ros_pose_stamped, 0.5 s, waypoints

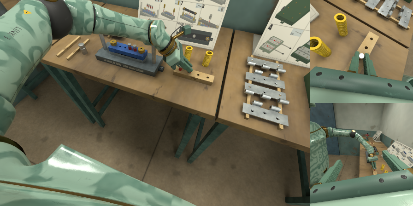R 453 -259 1231, 2 100 -9, 95 1 30, 110. L 622 71 899, 24 -66 -71, -94 -34 1, 13. Base. Camera 143 27 1330, 51 21 -84, 38 -92 0
right_pose: {position: {x: 0.4530, y: -0.2592, z: 1.2306}, orientation: {x: -0.442, y: -0.593, z: -0.546, w: 0.393}}
right_gripper: {position: 0.1100}
left_pose: {position: {x: 0.6220, y: 0.0706, z: 0.8988}, orientation: {x: 0.758, y: -0.528, z: 0.312, w: 0.221}}
left_gripper: {position: 0.0133}
base: {forward: 0.0000, left: 0.0000, turn_left: 0.000}

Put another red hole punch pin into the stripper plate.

right_pose: {position: {x: 0.4530, y: -0.2591, z: 1.2307}, orientation: {x: -0.442, y: -0.593, z: -0.547, w: 0.393}}
left_pose: {position: {x: 0.6182, y: 0.0758, z: 0.9431}, orientation: {x: 0.758, y: -0.528, z: 0.312, w: 0.220}}
left_gripper: {position: 0.0074}
base: {forward: -0.0001, left: -0.0001, turn_left: 0.000}
